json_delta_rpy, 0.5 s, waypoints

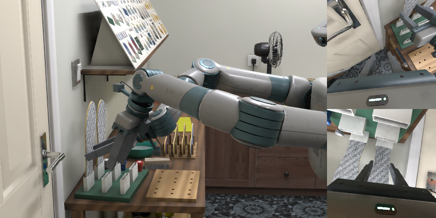R 847 71 952, 89 -15 -43, 13 99 -7, 62. L 735 277 991, 39 -16 -91, -38 -92 0, 46. Base. Camera 496 1592 1446, 8 -97 -22, -100 -8 -1

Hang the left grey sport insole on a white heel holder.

{"right": {"position": {"x": 0.3, "y": 0.2, "z": -16.4}, "rotation": {"roll": 0.0, "pitch": 0.1, "yaw": 0.0}, "grip": 0.40}, "left": {"position": {"x": -0.1, "y": -0.3, "z": 0.0}, "rotation": {"roll": 0.1, "pitch": 0.0, "yaw": 0.0}}}
